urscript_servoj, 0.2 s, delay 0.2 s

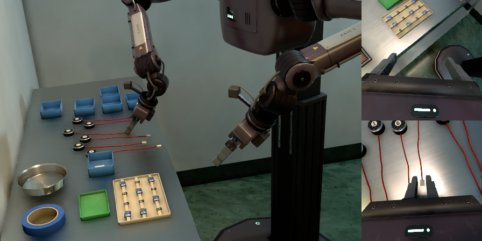R joints 75 53 -126 111 -43 -60 -4, 413 -304 18, 48 -35 -81, -59 -81 0, 18. L joints 64 97 -85 119 -42 19 -131, 394 299 184, 26 -56 -79, -91 -42 1, 110. Torso joints 804. Base. Camera 1037 1222 792, -44 -80 -42, -86 51 -7
servoj([1.3150, 0.9225, -2.2074, 1.9419, -0.7556, -1.0531, -0.0702]) # right
rq_move(214) # right
servoj([1.1086, 1.6973, -1.4770, 2.0856, -0.7343, 0.3353, -2.2853]) # left
rq_move(0) # left
set_torso([0.804])
set_base([0.000, 0.000, 0.0000])

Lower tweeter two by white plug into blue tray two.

servoj([1.3034, 0.9045, -2.2220, 1.9159, -0.7185, -1.0488, -0.0847]) # right
servoj([1.1092, 1.6923, -1.4758, 2.0823, -0.7369, 0.3344, -2.2836]) # left
